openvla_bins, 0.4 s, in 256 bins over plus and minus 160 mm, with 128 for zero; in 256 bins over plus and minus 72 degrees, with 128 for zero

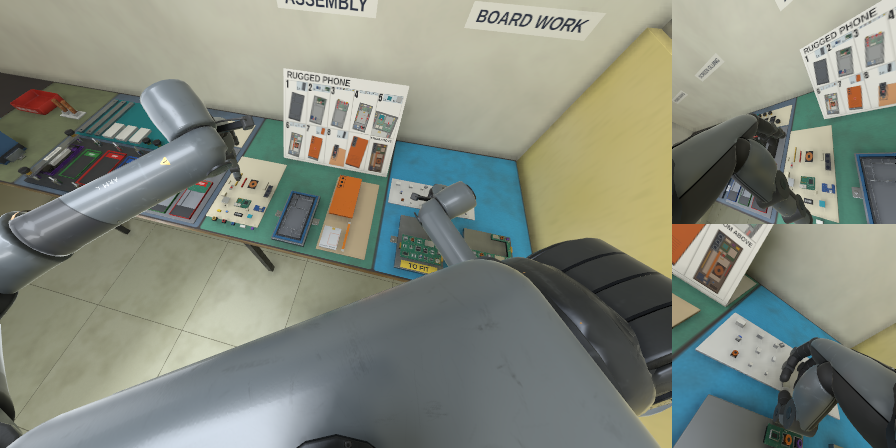R 314 -54 755, 0 48 88, 41 -80 44, 3, tips 17 32 107, 25 60 109, 6 44 75, -13 41 66. L -253 -164 554, 0 48 88, 34 83 -45, 96, tips 17 13 122, 29 -106 123, 6 -107 125, -18 -107 121. Base. Camera 676, 0 -48 -88

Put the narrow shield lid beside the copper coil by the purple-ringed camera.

175 80 159 128 128 128 8 128 128 128 128 128 128 128 128 128 128 128 128 128 128 128 128 128 128 255 128 128 128 128 128 128 128 128 128 128 128 128 128 128 128
